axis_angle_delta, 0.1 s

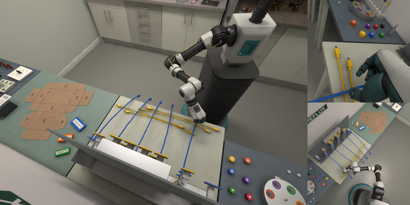R 435 -293 890, -1 18 -98, 86 50 8, 15, tips 15 26 125, 15 68 125, 6 43 74, -10 40 66, -21 39 60. Base. Camera 858 -537 1679, -57 -5 -82, -3 100 -4

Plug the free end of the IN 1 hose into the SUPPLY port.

position: -3.2 1.1 -1.2; rotation: -0.12 0.10 0.99 13.8; gripper: 1.5; thumb: 0.0 0.0 0.0; index: 0.0 -0.1 0.0; middle: 0.0 0.0 0.0; ring: 0.0 0.0 0.0; little: 0.0 0.0 0.0
base: 0.0 0.0 0.0
